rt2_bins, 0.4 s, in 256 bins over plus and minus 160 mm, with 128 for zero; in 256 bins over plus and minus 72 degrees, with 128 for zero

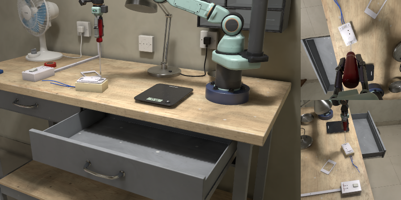R 458 -241 395, 1 -1 -100, -60 -80 0, 27. Camera 658 1141 617, -27 -90 -35, -96 29 0

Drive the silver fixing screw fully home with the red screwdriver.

0 128 130 122 128 128 128 255
